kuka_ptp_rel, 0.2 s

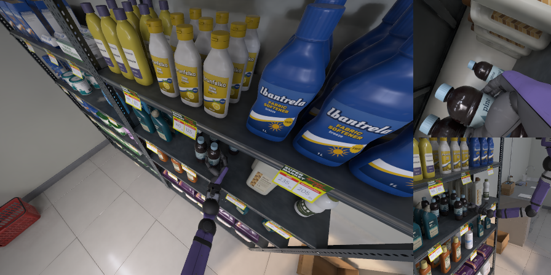R joints -13 7 78 -8 19 101, 585 208 1271, 49 82 30, 86 -51 -1, 62, tips 14 8 123, 21 85 123, 4 85 123, -13 85 119, -28 92 103. Torso joints 586. Base. Head 33 51. Camera 263 42 1864, 52 35 -78, 55 -83 0

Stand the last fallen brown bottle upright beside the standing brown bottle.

GRIP(66.1)
SET_thumb({thumb_x 0.5, thumb_y -2.7, thumb_z 0.1})
SET_index({index_x 0.1, index_y 1.2, index_z -0.1})
SET_middle({middle_x -0.1, middle_y 2.6, middle_z 0.2})
SET_ring({ring_x 0.0, ring_y 2.5, ring_z 0.0})
SET_little({little_x 0.0, little_y 3.0, little_z -1.0})
